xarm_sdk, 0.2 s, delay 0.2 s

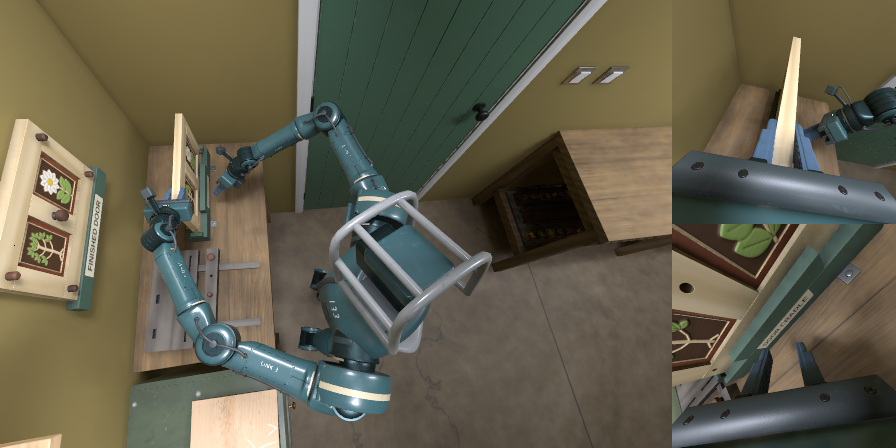R 584 -309 77, 53 29 -80, -16 -89 -42, 34. L 634 -190 259, 28 -80 -53, -95 -33 0, 22. Base. Camera 200 132 1132, -6 -36 -93, -97 -19 13
right.set_servo_cartesian([584.4, -308.9, 76.5, -152.2, -25.2, -22.5])
right.set_gripper_position(263)
left.set_servo_cartesian([633.6, -190.2, 259.0, -179.6, -58.1, -71.3])
left.set_gripper_position(167)
base.move(0.0, 0.0, 0.0)

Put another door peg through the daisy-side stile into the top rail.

right.set_servo_cartesian([551.5, -235.6, 74.8, -152.1, -10.7, -33.5])
left.set_servo_cartesian([634.3, -190.3, 258.0, -179.5, -58.4, -71.2])
left.set_gripper_position(76)
base.move(0.2, 0.1, 0.0)
